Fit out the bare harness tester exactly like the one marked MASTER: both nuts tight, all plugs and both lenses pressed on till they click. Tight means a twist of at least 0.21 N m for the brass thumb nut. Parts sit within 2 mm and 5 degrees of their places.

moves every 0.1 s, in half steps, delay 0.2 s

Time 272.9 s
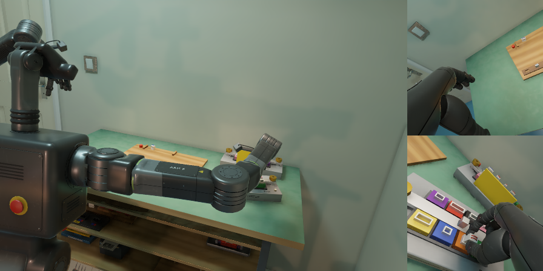C520 R556629495499600507505493600000t516536624i524557626m507545563r490543556l478542551e519587401 L364559507499600500486500401096t515512623i521394624m504394625r487393622l472396602e292550493

hold
R492486499t503520492i495482492
R494478500
R494474500
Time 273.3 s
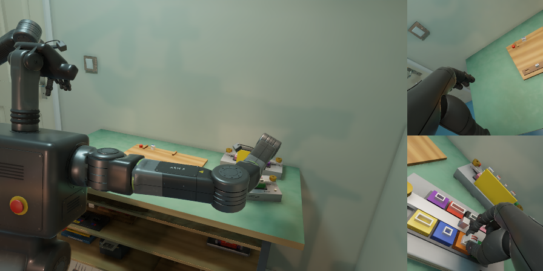C520 R555629495500600507505493600000t515536624i524556626m507545563r490543556l478542551e519587400 L363559507500600500486500401096t515512623i521394624m504394625r487393622l472396602e291550493

R496476499i501480491
R498488499
R500494500
hold
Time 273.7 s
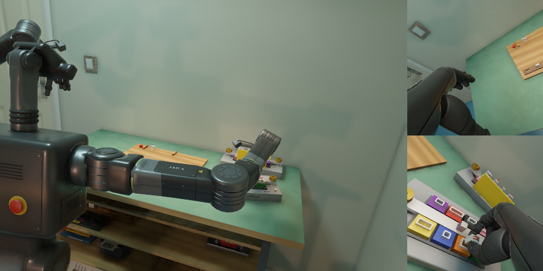C520 R554625495499600507504493600000t512538623i521557626m507545563r490543556l478542551e519587401 L363559507500600500486500401096t515512623i521394624m504394625r487393622l472396602e291550493

hold
Rt510516494i495483492
Rt510511496i494487494
Rt511509497i494489495
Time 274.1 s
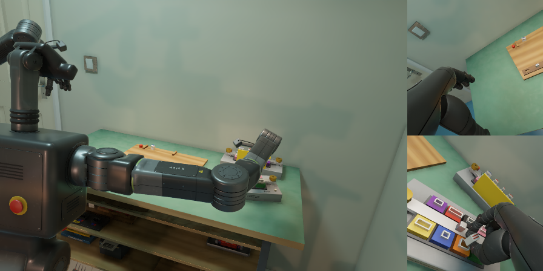C520 R555625495499600507504493600000t509540622i525555625m507545563r490543556l478542551e519587401 L363559507500600500486500401096t515512623i521394624m504394625r487393622l472396602e292550493

Rt511507498i497490496
Rt509508498i500491497
Rt504508498i501492497
Rt500508498i501493498
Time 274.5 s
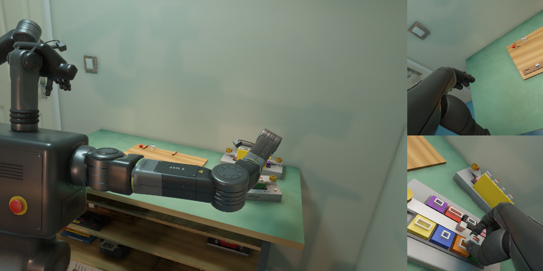C520 R555625495499600507504493600001t516535624i516557625m507545563r490543556l478542551e519587401 L363559507500600500486500401096t515512623i521394624m504394625r487393622l472396602e292550493

Rt499507498
Rt499507498i501494498m499499501r500500501l501499501
Rt499506498
R498498499500498500500m500499502
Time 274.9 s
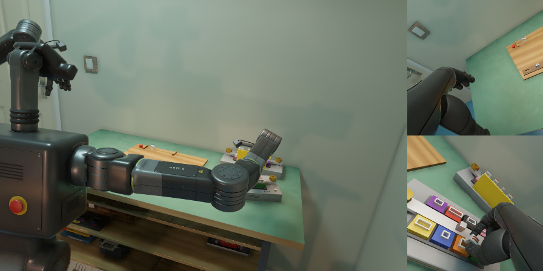C520 R555625495499600507504493600002t515535624i516558626m507545563r490543556l478542551e519587401 L363559507500600500486500401096t515512623i521394624m504394625r487393622l472396602e292550493

R496500499499486497500t499505499r500500501l500500501
R496502499498474495500
R496504501496468494500m500500501r500500501
R496504499494468494500i500495498
